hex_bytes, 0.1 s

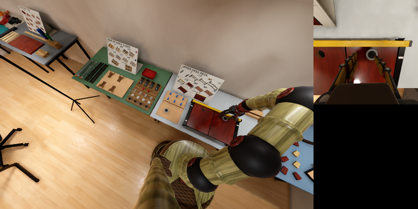R 624 925 284, 0 100 0, 91 0 -41, 60. Base. Camera 1054, 0 92 40, 100 0 0

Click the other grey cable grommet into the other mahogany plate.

7CA6A88017FE7FD792844800800800
